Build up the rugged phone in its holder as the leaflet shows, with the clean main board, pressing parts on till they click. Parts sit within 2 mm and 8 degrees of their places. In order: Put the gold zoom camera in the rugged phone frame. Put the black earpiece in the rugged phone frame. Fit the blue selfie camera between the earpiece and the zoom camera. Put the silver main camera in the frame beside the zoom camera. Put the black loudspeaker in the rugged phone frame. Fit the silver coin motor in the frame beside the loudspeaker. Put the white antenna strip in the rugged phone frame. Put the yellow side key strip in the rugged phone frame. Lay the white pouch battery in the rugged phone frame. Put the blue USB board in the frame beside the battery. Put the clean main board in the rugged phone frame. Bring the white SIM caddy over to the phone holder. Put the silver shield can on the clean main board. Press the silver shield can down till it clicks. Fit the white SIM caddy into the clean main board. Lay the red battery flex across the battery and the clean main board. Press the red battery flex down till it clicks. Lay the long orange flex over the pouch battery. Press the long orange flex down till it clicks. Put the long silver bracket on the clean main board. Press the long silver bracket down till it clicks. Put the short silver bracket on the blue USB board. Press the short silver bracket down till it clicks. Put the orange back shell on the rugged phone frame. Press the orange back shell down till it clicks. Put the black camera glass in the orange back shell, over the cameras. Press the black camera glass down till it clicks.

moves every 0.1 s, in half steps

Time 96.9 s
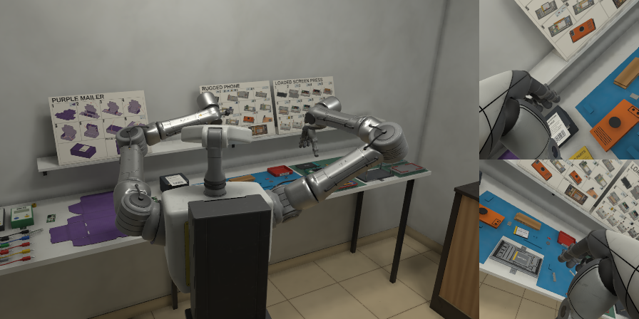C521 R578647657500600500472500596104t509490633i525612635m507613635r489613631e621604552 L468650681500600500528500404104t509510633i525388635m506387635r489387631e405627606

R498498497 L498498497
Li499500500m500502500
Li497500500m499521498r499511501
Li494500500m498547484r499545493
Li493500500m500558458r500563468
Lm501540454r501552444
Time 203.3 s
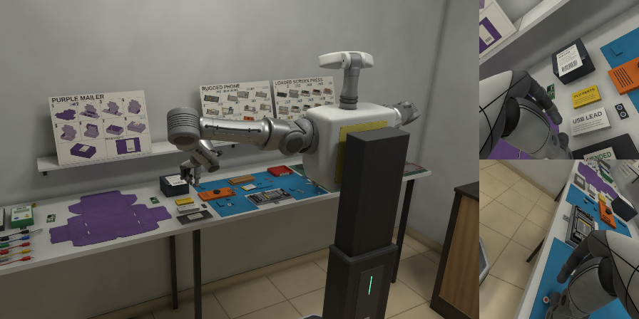C521 R607719719500600500405500468005t517536622i518568623m507547581r489543571e706624729 L454691655501600500565499424004t517464622i519434624m507453580r489457571e460596558

R505536489
R504534492
R502530496
R502522499
R502514499
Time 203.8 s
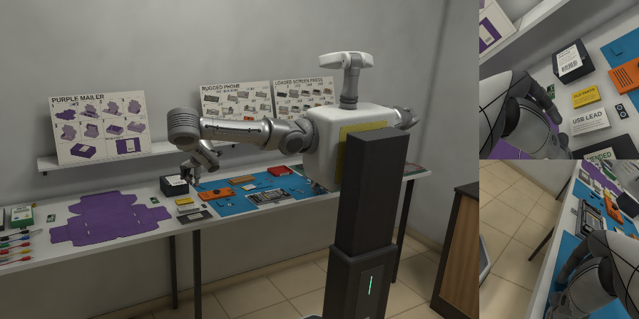C521 R607727718500600500405500468005t517536622i518568623m507547581r489543571e705630729 L454691655501600500565500424004t517464622i519434624m507453580r489457571e460596558

hold
hold
hold
Rt500503500i500499500
Rt500504500i500498500
Rt501504500
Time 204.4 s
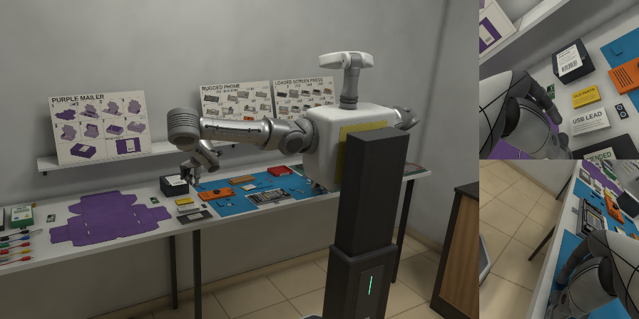C521 R607727718500600500405500468002t518539622i518567624m507547580r489543571e705631729 L454691655501600500565500424004t517464622i519434624m507453580r489457571e460596558

R502500499t501504500i501497500
Rt501504500
Rt500504500i500497500
Rt501504500
Rt501504500i500498500
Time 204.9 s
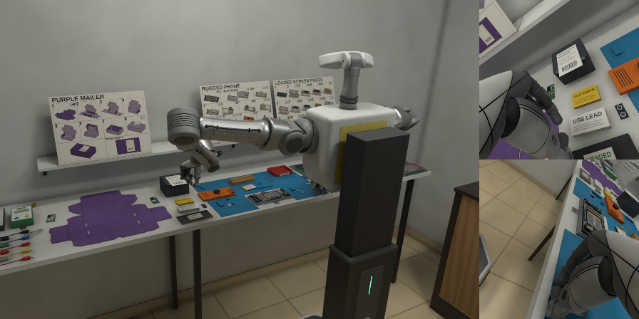C521 R607727718500600500405500468000t519545622i519564624m507547580r489543571e705631729 L454691655501600500565500424004t517464622i519434624m507453580r489457571e460596558

Ri500497500
hold
Ri500497500
Ri501497500
hold
Ri501497500
Rt500502500i500499499m500500499
Rt501505498i500496497m500500497r500500497
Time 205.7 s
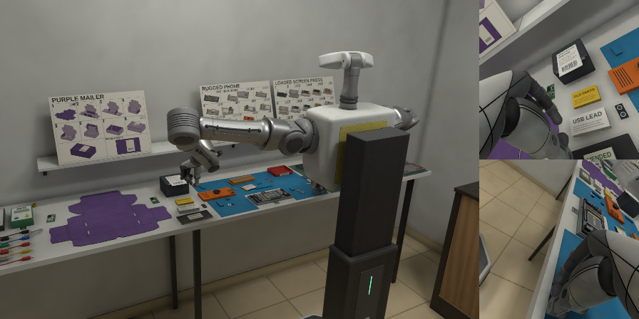C521 R607727718500600500405500468000t519546622i520560624m507547580r489543571e705631729 L454691655501600500565500424004t517464622i519434624m507453580r489457571e460596558

Rt501503499i500498498m500500496
Rr500500497
Rm500500497r500501497
Rm500500497
Rr500501498
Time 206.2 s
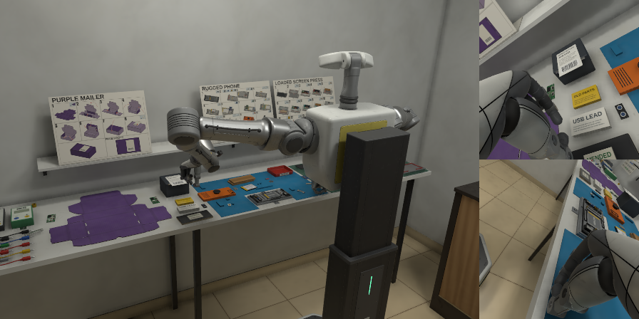C521 R607727718500600500405500468000t519547622i519560624m507547575r489544566e705631729 L454691655501600500565500424004t517464622i519434624m507453580r489457571e460596558

hold
Rt500501499i500499499
Rt499496500i499503500m500500502r500499503
Rt498490500i499506500m499500505r500499505
Rt498489500i499507500m499500506r500499505
Rm500500503
Rm500500502
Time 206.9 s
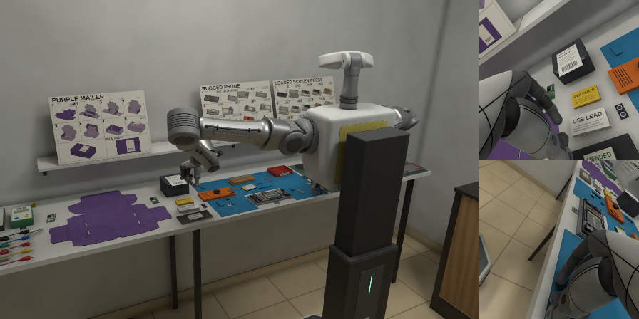C521 R607727718500600500405500468004t517536622i518567623m507547580r489543571e705631729 L454691655501600500565500424004t517464622i519434624m507453580r489457571e460596558

R502494499
R502482499
R500468500
R501456504
R498454508
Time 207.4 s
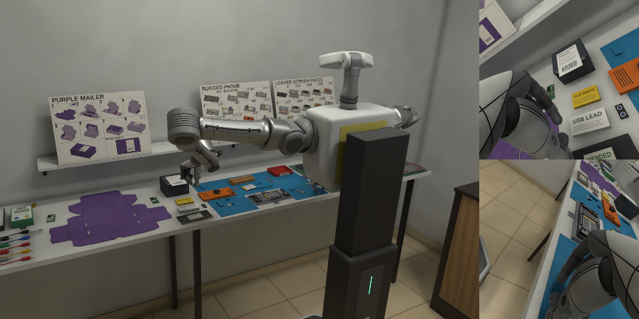C521 R607721719500600500405500468006t517535622i518568623m507547580r489543571e706627729 L454691655501600500565500424004t517464622i519434624m507453580r489457571e460596558

R497462509
R498474508
R501488504
hold
hold
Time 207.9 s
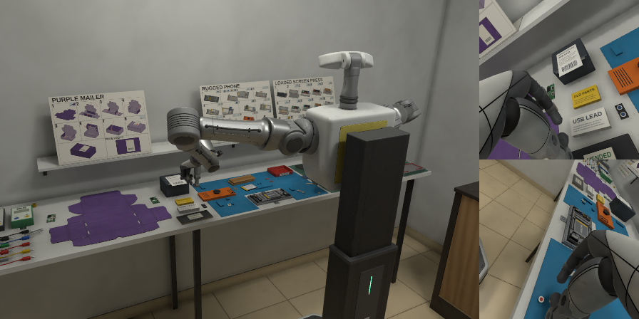C521 R607716720500600500405500468006t517535622i518568623m507547580r489543571e706622730 L454691655501600500565500424004t517464622i519434624m507453580r489457571e460596558

R501498497
R501496497
hold
hold
hold
R503510493
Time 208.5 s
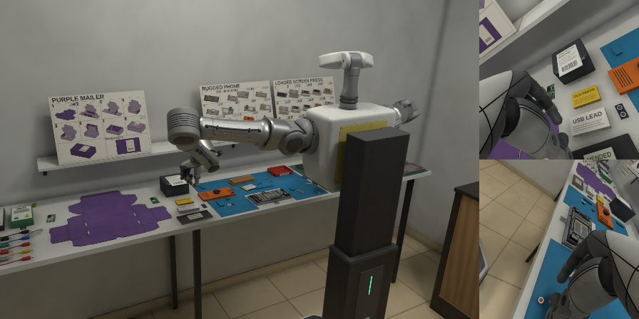C521 R607715720500600500405500468006t517535622i518568623m507547580r489543571e706622730 L454691655501600500565500424004t517464622i519434624m507453580r489457571e460596558

R507524488
R507534486
R505536489
R503534493
R502528496
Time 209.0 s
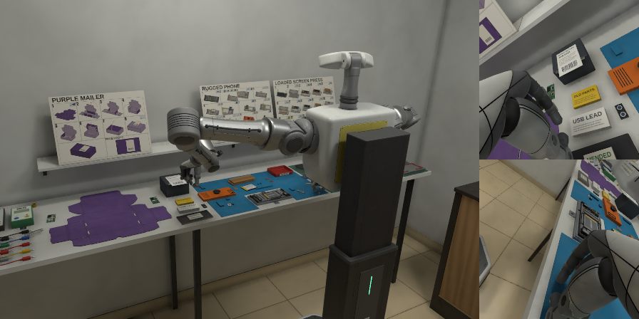C521 R607724718500600500405500468006t517535622i518568623m507547580r489543571e706629729 L454691655501600500565500424004t517464622i519434624m507453580r489457571e460596558

R502520499
R502514499
R502508499
hold
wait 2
Rt500502500i500499500
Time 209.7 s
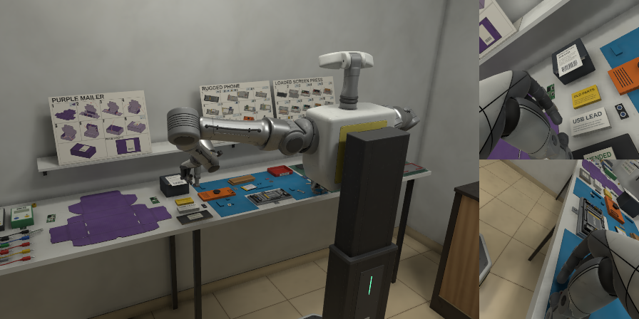C521 R607727718500600500405500468006t517535622i518568623m507547580r489543571e705631728 L454691655501600500565500424004t517464622i519434624m507453580r489457571e460596558

Rt500504500i500497500
hold
Rt501504500
Rt501504500i501497500
Rt501504500
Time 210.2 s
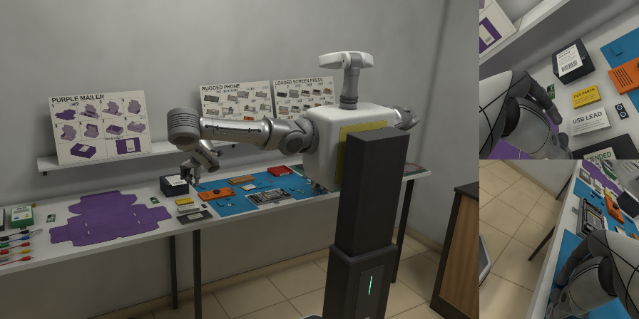C521 R607727718500600500405500468000t518541622i519564624m507547580r489543571e705631728 L454691655501600500565500424004t517464622i519434624m507453580r489457571e460596558

Rt500504500i500497500
Rt501504500i500497500
Ri500497500
Ri500497500
Ri500497500
Ri500497500
Ri500496500
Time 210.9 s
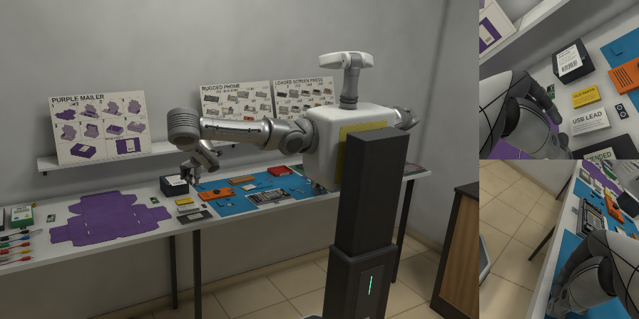C521 R607727718500600500405500468000t519545622i519560624m507547580r489543571e705631728 L454691655501600500565500424004t517464622i519434624m507453580r489457571e460596558

Rt500502499i500499498m500500499
Rt501505498i501497497m500500497r500500497
Rt501503499i501499498m500500496
Rr500500497
Rm500500497r500501497
Rm500500497
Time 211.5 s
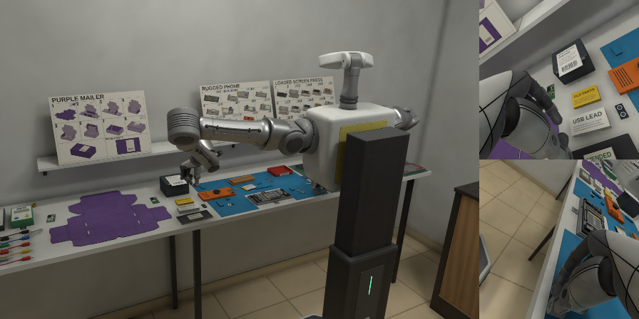C521 R607727718500600500405500468000t519547621i520560623m507547576r489544567e705631728 L454691655501600500565500424004t517464622i519434624m507453580r489457571e460596558

Rm500501498
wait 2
Rt500501500
Rt499496500i499502500m500500502r500500502
Rt499491501i499506501r500499505
Rt498490501i498507501m500500502r500499505
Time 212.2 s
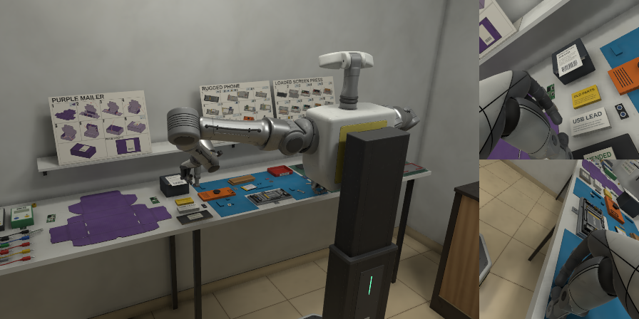C521 R607727718500600500405500468000t518541622i519564624m507548576r489544569e705631728 L454691655501600500565500424004t517464622i519434624m507453580r489457571e460596558

Ri499505500m500500502
Rm500500502
Ri500501500m500500502
Rm500500502
R502494499m500500502
R502484499m500500502
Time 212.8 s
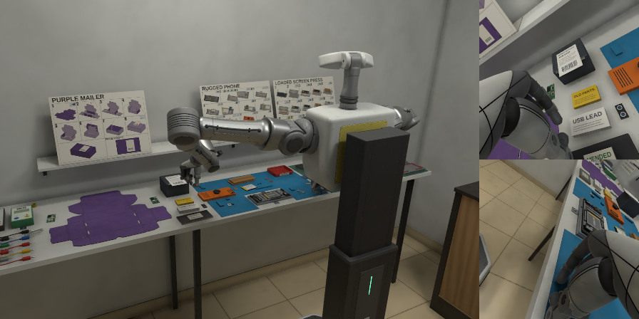C521 R607727718500600500405500468005t517536623i518568624m507547579r489543571e705631728 L454691655501600500565500424004t517464622i519434624m507453580r489457571e460596558

R501468502
R501456504e497460509
R498454508
R497460509
R498474508
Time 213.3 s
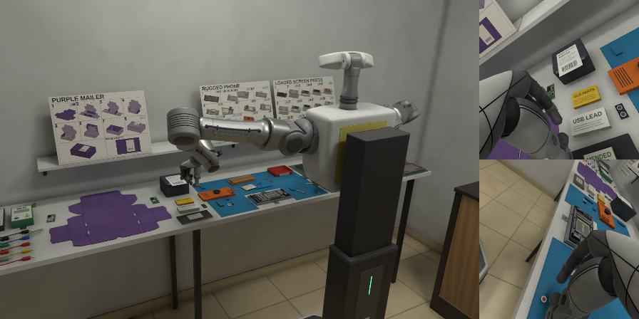C521 R607716720500600500405500468005t517536623i518568624m507547580r489543571e706622730 L454691655501600500565500424004t517464622i519434624m507453580r489457571e460596558

hold
R502496499
hold
hold
R501498497
hold
hold
R502498499
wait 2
R503510493
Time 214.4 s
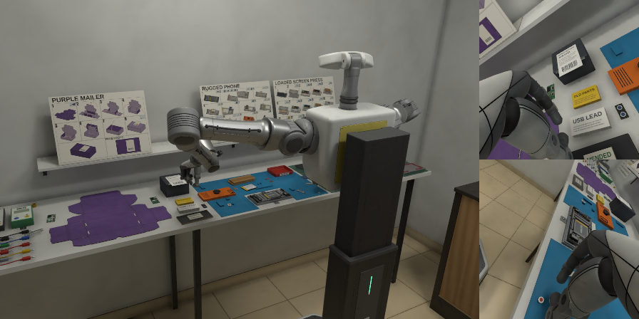C521 R607716720500600500405500468005t517536623i518568624m507547580r489543571e705621730 L454691655501600500565500424004t517464622i519434624m507453580r489457571e460596558

R504522488
R506532487
R505536489
R504534492
R502530496
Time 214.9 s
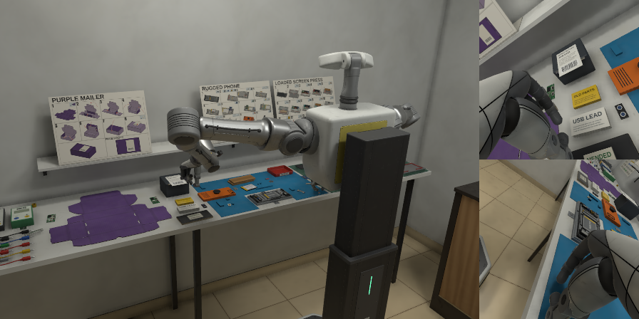C521 R607724718500600500405500468005t517536623i518568624m507547580r489543571e705628729 L454691655501600500565500424004t517464622i519434624m507453580r489457571e460596558

R503522498
R502514499
hold
hold
hold
R502500499t501504500i500498500
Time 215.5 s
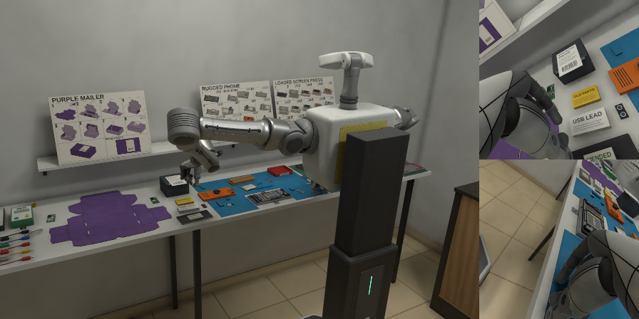C521 R607727718500600500405500468005t517536623i518568624m507547580r489543571e705631729 L454691655501600500565500424004t517464622i519434624m507453580r489457571e460596558

Rt501506500i500496500
Rt501506500
Rt501506500i501496500
Rt501505500i501496500
Ri501496500
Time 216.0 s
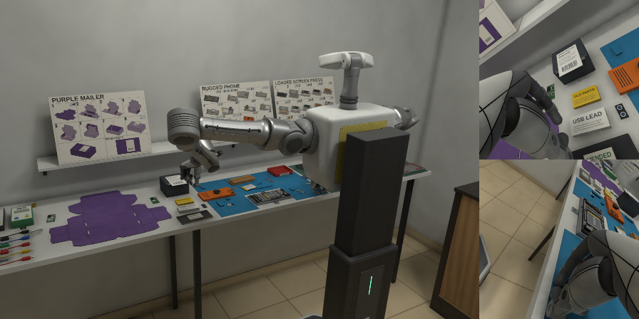C521 R607727718500600500405500468000t519544623i519563624m507547580r489543571e705631729 L454691655501600500565500424004t517464622i519434624m507453580r489457571e460596558

Ri500496500
Ri500496500
Rt501502499i500500499
Rt501505498i501497497m500500498r500500499
Rt501506498i501496497m500500496r500500497
Rt500503499i500497499r500500497
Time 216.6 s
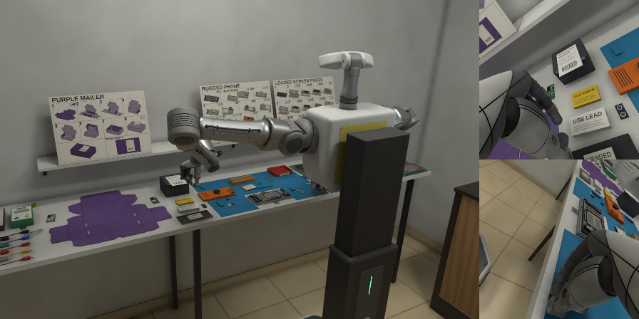C521 R607727718500600500405500468000t519547622i520560623m507547578r489543570e705631729 L454691655501600500565500424004t517464622i519434624m507453580r489457571e460596558

Rm500500497r500500497
Rm500500497r500501497
Rt500502499
Ri500498499
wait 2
Rt500500499i500499499
Rt499495500i500503500m500500502r500500502
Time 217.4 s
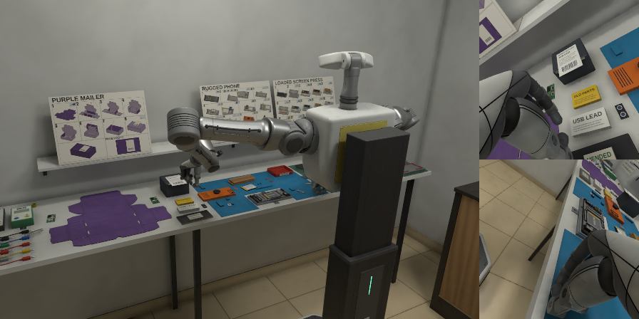C521 R607727718500600500405500468000t519547622i519560624m507547574r489544566e705631729 L454691655501600500565500424004t517464622i519434624m507453580r489457571e460596558

Rt498490500i499506500m500501504r500499505
Rt498490500i499507500r500499505
Rm499500502
Rm499500502
R502492499
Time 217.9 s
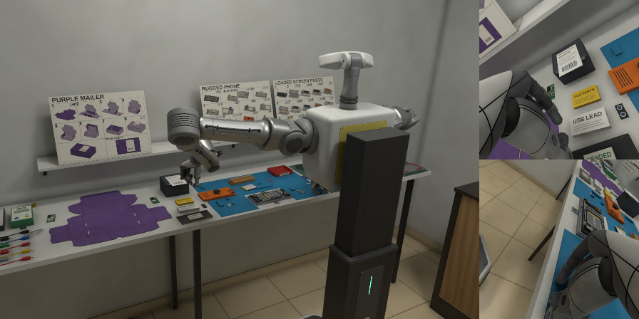C521 R607727718500600500405500468005t517536622i518567623m507548578r489543571e705631729 L454691655501600500565500424004t517464622i519434624m507453580r489457571e460596558

R502482499m500500502
R500468500m500499501
R499456506m500499501
R498454508
R497462509
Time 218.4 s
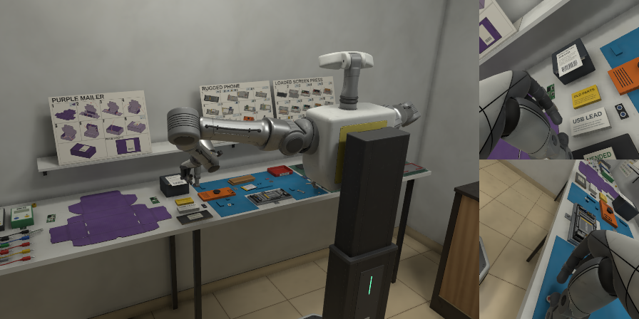C521 R607719719500600500405500468006t517535622i518568624m507547580r489543571e706624729 L454691655501600500565500424004t517464622i519434624m507453580r489457571e460596558

R498474508
hold
hold
hold
R501498504
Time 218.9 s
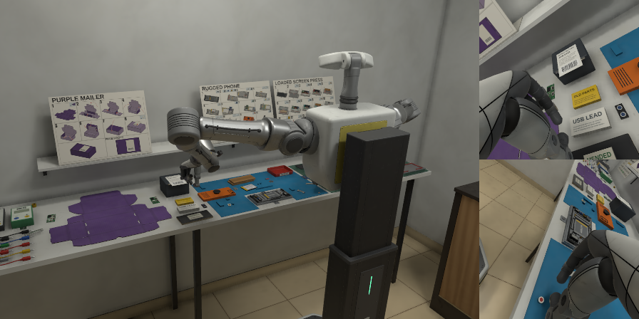C521 R607716720500600500405500468006t517535622i518568624m507547580r489543571e705621730 L454691655501600500565500424004t517464622i519434624m507453580r489457571e460596558

R499496510500502500500
R498496508
hold
hold
hold
R504512492
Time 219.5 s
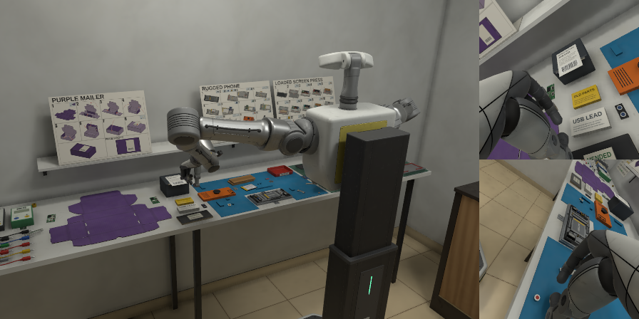C521 R606715722500600500405500468006t517535622i518568624m507547580r489543571e705621730 L454691655501600500565500424004t517464622i519434624m507453580r489457571e460596558

R506524487
R506532487500498500500
R505536489
R503534493
R502528496
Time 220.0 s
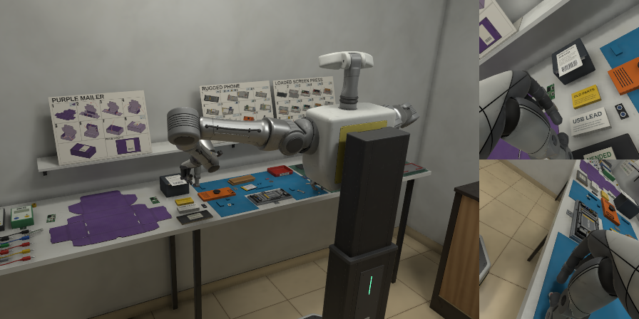C521 R607724720500600500405500468006t517535622i518568624m507547580r489543571e704627730 L454691655501600500565499424004t517464622i519434624m507453580r489457571e460596558

R502520499
R502514499
R502508499
hold
hold
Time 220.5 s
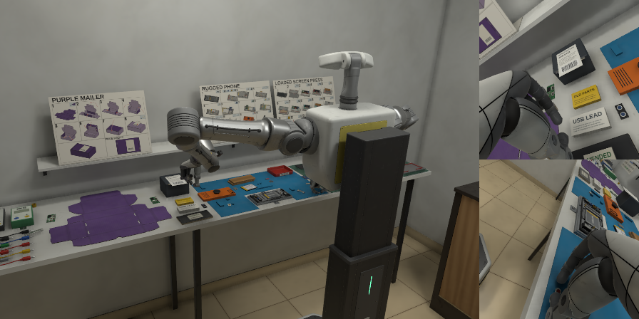C521 R607727720500600500405500468006t517535622i518568624m507547580r489543571e704630730 L454691655501600500565500424004t517464622i519434624m507453580r489457571e460596558

hold
Rt500503500i500499500
Rt501504500i501497500
Rt501504500
Rt501504500i500497500
Rt501504500i500497500
Rt501504500
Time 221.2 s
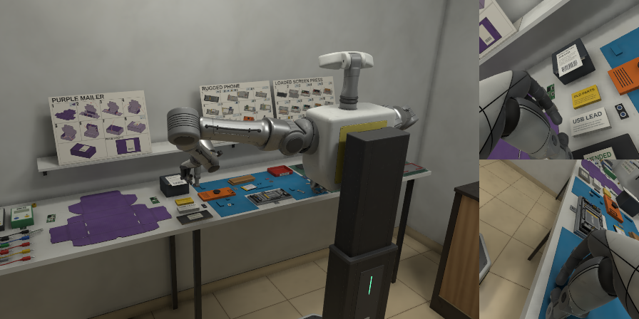C521 R607727720500600500405500468000t518541622i519564624m507547580r489543571e704630730 L454691655501600500565500424004t517464622i519434624m507453580r489457571e460596558

Rt501504500i500497500
Rt501504500i500497500
Rt500501499i500500499
Rt501503498i501497497m500500498r500500498
Rt501504498i501496497m500500496r500500497
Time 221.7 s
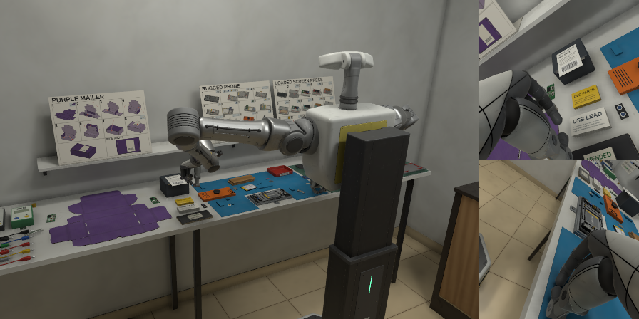C521 R607727720500600500405500468000t519544622i519563624m507547580r489543571e704630730 L454691655501600500565500424004t517464622i519434624m507453580r489457571e460596558

Rr500500497
Ri500496499m500500497r500500497
Rt501503499m500500497r500500497
Rt500502499i500497499m500500497r500501497
R501488497i500497499
